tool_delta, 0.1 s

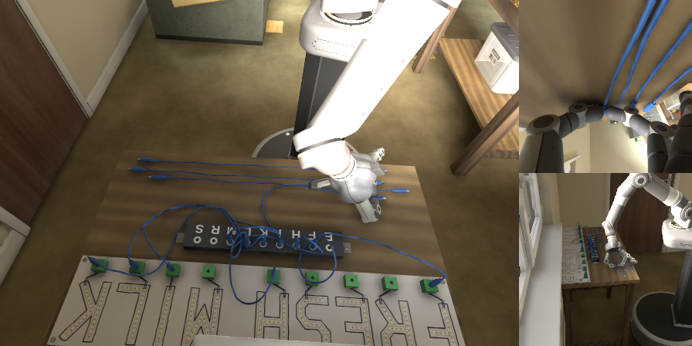R 294 634 377, 64 77 7, 7 -14 99, 3, tips 0 -15 158, 30 119 162, 0 11 160, -30 120 161. Base. Camera 645, 1 82 58, 100 -2 0

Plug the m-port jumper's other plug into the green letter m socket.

R492502490500500500497t500519487i500492506m500469477r500492506 B500500500
